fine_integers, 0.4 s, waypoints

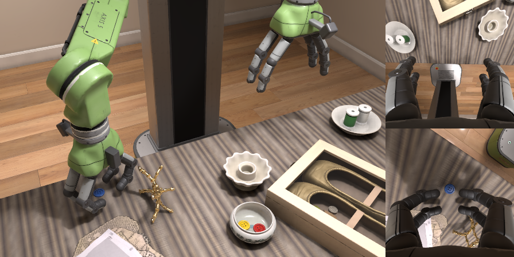R 543 -442 10, -1 0 -100, -50 87 1, 32, tips 18 -24 131, 18 24 130, -18 24 130, -18 -24 130. L 528 -43 166, 0 0 -100, 0 -100 0, 126, tips 18 74 147, 18 -74 147, -18 -74 147, -18 74 147. Camera 1059 -492 562, -71 32 -63, 41 91 0
54350,-44166,1024,8117,-30272,-52,3163,1842,-2395,13077,1842,2368,13048,-1842,2368,13049,-1842,-2371,13048,52771,-4313,16635,-31398,5,23,12610,1842,7401,14657,1842,-7409,14653,-1842,-7409,14653,-1842,7409,14653

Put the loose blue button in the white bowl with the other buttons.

54329,-44123,-544,8124,-30290,-39,3194,1842,-2348,13046,1842,2404,13073,-1842,2404,13073,-1842,-2407,13073,52769,-4300,16630,-31396,-2,32,12610,1842,7402,14656,1842,-7410,14652,-1842,-7410,14652,-1842,7410,14652
